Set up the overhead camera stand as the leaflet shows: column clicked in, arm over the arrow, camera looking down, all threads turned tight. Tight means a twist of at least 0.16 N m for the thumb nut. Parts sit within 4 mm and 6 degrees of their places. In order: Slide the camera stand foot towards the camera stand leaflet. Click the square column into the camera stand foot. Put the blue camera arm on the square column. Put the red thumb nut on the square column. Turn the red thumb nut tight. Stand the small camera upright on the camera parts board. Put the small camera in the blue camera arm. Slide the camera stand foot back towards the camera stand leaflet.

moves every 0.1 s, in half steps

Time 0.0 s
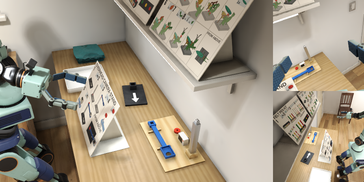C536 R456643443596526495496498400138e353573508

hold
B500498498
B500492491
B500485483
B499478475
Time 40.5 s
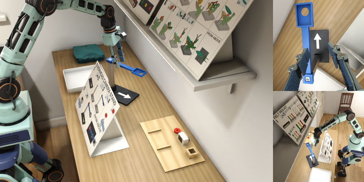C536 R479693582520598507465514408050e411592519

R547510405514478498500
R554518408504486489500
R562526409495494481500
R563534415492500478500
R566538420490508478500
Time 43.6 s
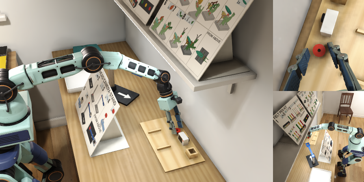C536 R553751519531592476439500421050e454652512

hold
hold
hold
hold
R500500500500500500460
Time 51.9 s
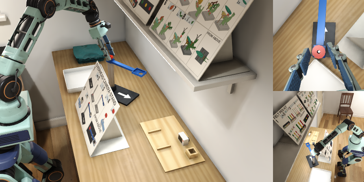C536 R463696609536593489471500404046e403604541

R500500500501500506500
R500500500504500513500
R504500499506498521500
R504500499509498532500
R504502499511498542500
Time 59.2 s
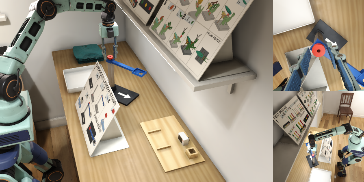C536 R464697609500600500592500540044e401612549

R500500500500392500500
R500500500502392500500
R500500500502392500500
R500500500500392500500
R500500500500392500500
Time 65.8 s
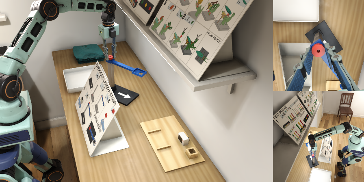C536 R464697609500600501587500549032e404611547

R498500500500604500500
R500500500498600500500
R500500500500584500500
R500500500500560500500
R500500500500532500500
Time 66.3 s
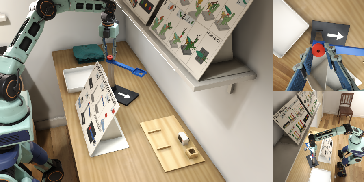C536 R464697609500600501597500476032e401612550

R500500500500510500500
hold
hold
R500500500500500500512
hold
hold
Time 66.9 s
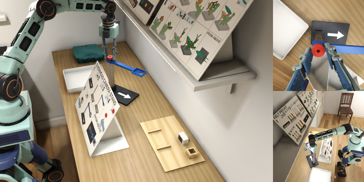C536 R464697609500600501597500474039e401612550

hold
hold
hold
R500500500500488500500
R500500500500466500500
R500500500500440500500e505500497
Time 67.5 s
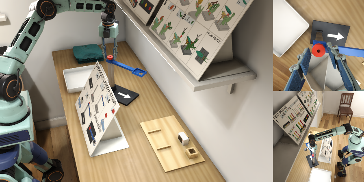C536 R464697609500600501599500486044e401612549

R500500500500416500500
R500500500500400500500
R502498498500396500500
R500500500500396502500
R500500502500394502500
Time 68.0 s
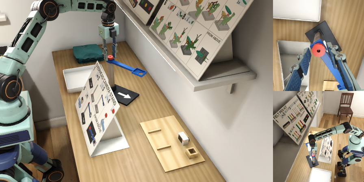C536 R464697609499600501572500570044e405611546

R500500500500394500500
R500500498502394500500
R500500500502394500500
R502500500500396500500
R500502500500394500500
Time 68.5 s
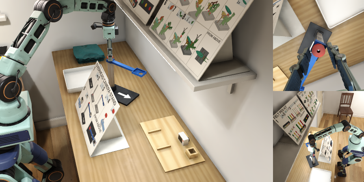C536 R464697609500600501479499598044e409610543

R500502500500396500500
R500500500500396500500
R500498500500394500500
R500500500500396500500
R500500500500394502500
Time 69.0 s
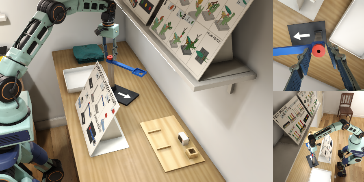C536 R464697609500600500406500535044e414609539

R500500500500394502500
R500502500502394500500e512498492
R498502500502396500500
R498500500500396500500
R500500500500394500500
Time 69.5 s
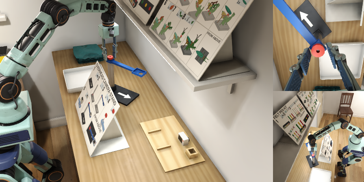C536 R464697609499600500420500440044e418610536

R500500500500396500500
R500500500500396500500
R500500500502394500500
R500500500502394500500
R500500500500396500500
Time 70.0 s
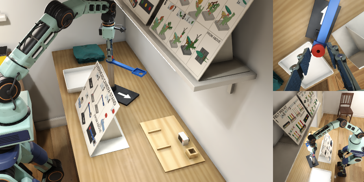C536 R464697609500600501508501400044e422611533

R500500500500406500500
R500500500500428500500
R500500500500448500500
R500500502500458500500
R500500500500470500500
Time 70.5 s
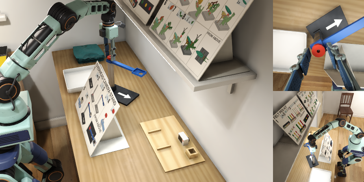C536 R464697609500600500567500425044e425612531

hold
hold
hold
R500500500500500500484
hold
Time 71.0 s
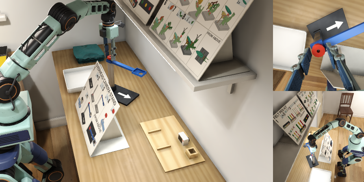C536 R464697609500600500571500430036e426612531

hold
hold
hold
R500500500500500500495
R500500500500512500500
R500500500500534500500
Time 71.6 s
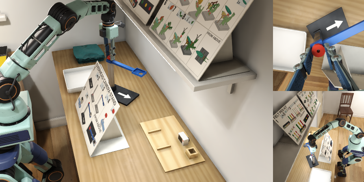C536 R464697609500600500566500425032e425612531

R500500500500560500500
R500500500500584500500
R500500500500600500500
R500500500500606500500
R500500500500604500500
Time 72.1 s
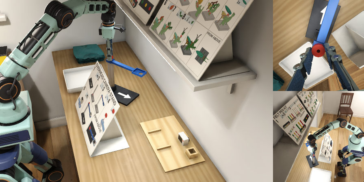C536 R464697609500600501486501401032e422611533

R500500500500606500500
R500500500500606500500
R500500498500604500500
R500500498498604500500
R500500498498606500500
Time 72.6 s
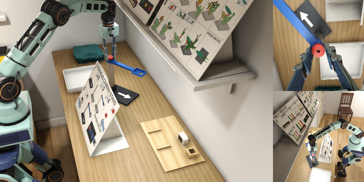C536 R464697609500600501414500449032e417610536

R500500498500606500500
R500500498500606500500
R500500498498606502500
R500500498498606502500
R498500498498606500500
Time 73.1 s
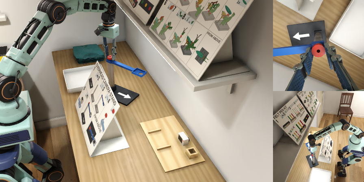C536 R464697609500600501416499554032e413609540

R498500498500604500500
R498500498500604500500
R498500500498604500500
R498500500498604502500
R498500498500606500500
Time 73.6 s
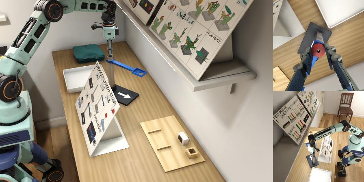C536 R464697609499600501500499600032e409610543

R498500500498606500500e477506518
R498500500498606500500
R498500500498606500500
R498500500498606500500
R498500500498604500500
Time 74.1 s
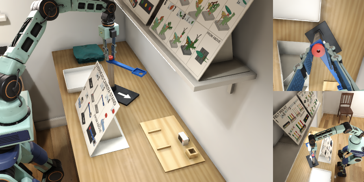C536 R464698609500600501584500554032e404611547

R498500500500606500500
R498500500500606502500
R500500500498604502500
R500500500498592500500
R500498500500572500500
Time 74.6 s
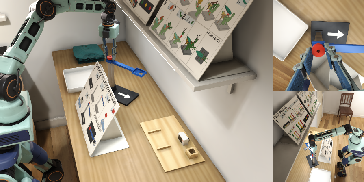C536 R464698609500600501594500465032e400613550

R500498500500546500500
hold
R500498500500504500500
hold
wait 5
R500496500500500500512
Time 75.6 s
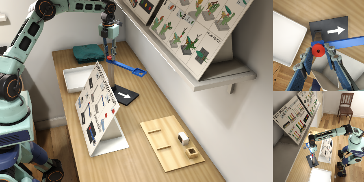C536 R464698609500600501588501452032e399613551

hold
hold
hold
R500502500500488500500
R500502500500466500500
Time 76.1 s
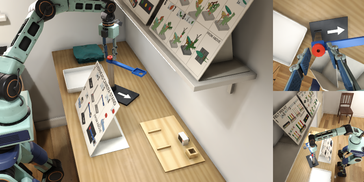C536 R464697609500600501589500455044e399613551

R500500500500438500500
R500500500500412502500
R500500500500398502500
R500500500502394500500
R500500500502394500500
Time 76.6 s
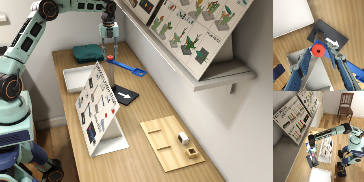C536 R464697609499600501594501534044e403611548

R500500500500392500500
R500500500500392500500
R500500500500392500500e510496491
R500500500500394500500
R500500502502392500500
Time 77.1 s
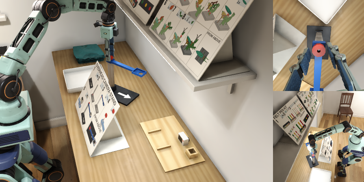C536 R464697609500600500520500598044e407610545

R500500500502392502500
R500500498500392500500
R500502500500394500500
R500500500500392500500
R502500500500392500500
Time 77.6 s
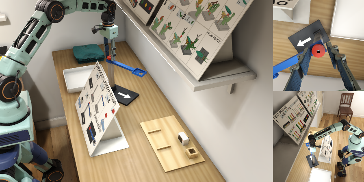C536 R464697609500600501427499568044e412609541

R500500500500392500500
R500500500500392500500
R500500500500394500500
R500500500500394500500
R500500500500392502500
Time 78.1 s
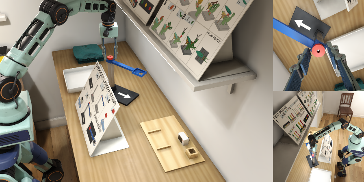C536 R464697609500600500404500472044e416609537

R500500500500394502500
R500502500502392500500
R498500500502392500500
R500498500500392500500
R500500500500394500500
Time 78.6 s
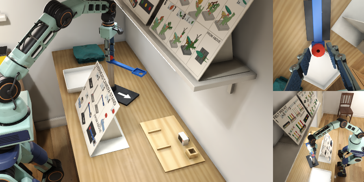C536 R464697609500600500473500404044e421611534

R500502500500392500500
R500500500502392500500
R500500500502392500500
R500500500500404500500
R500500500500428500500
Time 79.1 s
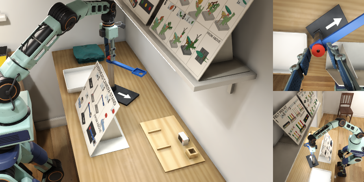C536 R464697609500600500566501425044e426613531

R500500500500446500500
R500502500500458500500
R498500502500470502500e514510492
R500500500
R502500498500498500500
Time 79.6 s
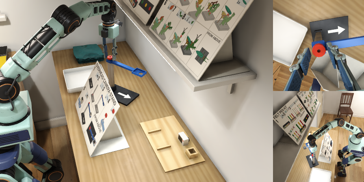C536 R464697609499600500588501452044e429614530

hold
hold
hold
hold
R500502502
hold
